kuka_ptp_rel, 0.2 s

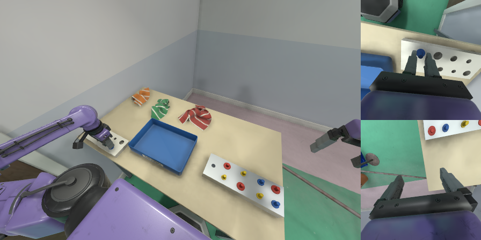R joints 152 47 34 97 -22 -101 59, 498 -312 1038, 0 0 -100, 0 100 0, 94. L joints 79 133 90 133 -61 -95 29, 227 506 853, 0 0 -100, 0 100 0, 23. Torso joints 675. Base. Head 28 48. Camera 119 37 1390, 59 31 -74, 47 -88 0

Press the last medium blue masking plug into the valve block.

R: PTP_REL {A1 0.08, A2 0.12, A3 -0.04, A4 0.07, A5 -0.04, A6 -0.01, A7 -0.01}
L: PTP_REL {A1 0.11, A2 -0.27, A3 -1.47, A4 -0.10, A5 -1.60, A6 1.30, A7 -0.34}
